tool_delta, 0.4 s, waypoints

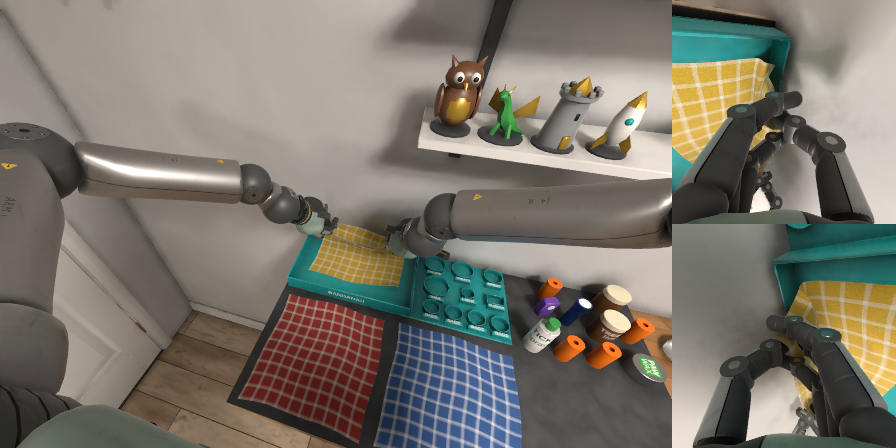R 167 557 527, 2 74 67, -38 63 -68, 0, tips 0 0 143, 23 -8 143, 0 12 150, -23 -6 143. L -25 548 580, 37 74 56, 8 -63 77, 0, tips 0 -3 142, 23 8 142, 0 -16 150, -23 8 143. Base. Camera 652, 0 69 72, 100 0 0

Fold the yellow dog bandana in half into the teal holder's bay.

R504525497488500500501t500511494i500499500m500482493r500501501 L504473497511500500500t500491495i500500500m500520492r500500499 B500500500
